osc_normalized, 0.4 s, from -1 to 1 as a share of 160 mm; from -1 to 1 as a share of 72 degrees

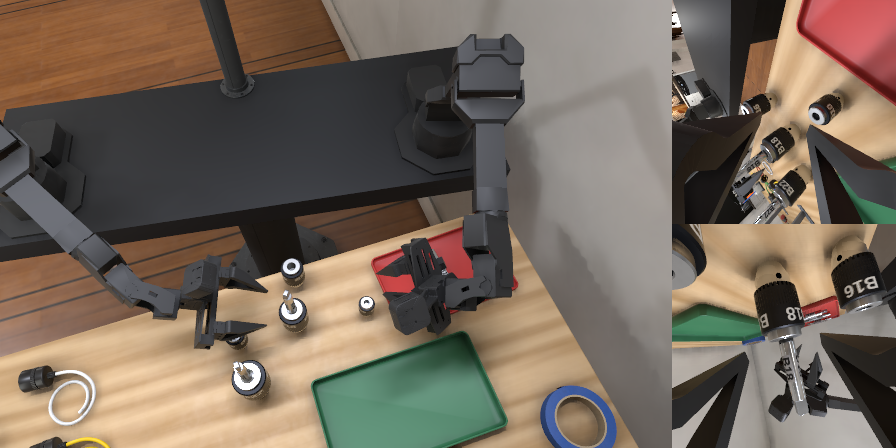R 450 33 106, 10 88 -46, -99 11 0, 60. L 448 250 115, -40 -63 -66, 76 17 -63, 38. Camera 737 149 865, -49 4 -87, 15 99 -4

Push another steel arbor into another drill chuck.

[0.084, -0.319, 0.044, 0.003, -0.011, 0.132, -0.82, -0.121, 0.474, -0.097, 0.372, 0.213, 0.281, -0.16]
